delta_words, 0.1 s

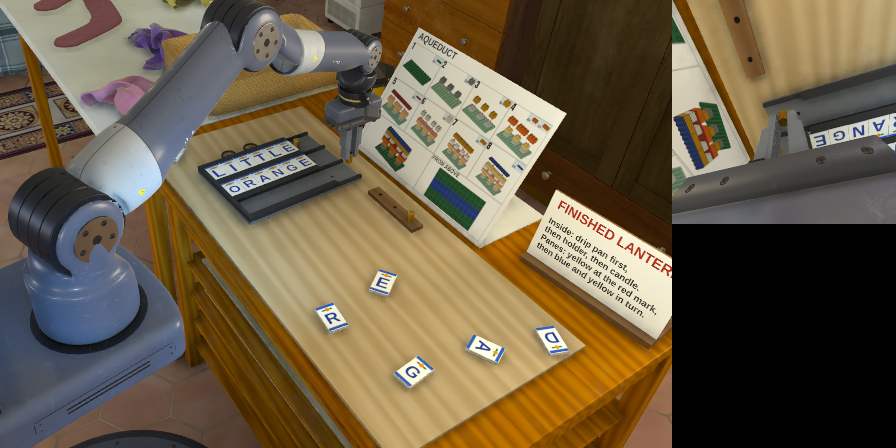R 78 786 1191, 0 100 -2, -79 -1 -61, 12. Base. Camera 878, 4 64 77, 100 -6 0

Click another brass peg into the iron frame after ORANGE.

R left 38 down 2 away 34 tipaway 0 close 12 B500500500
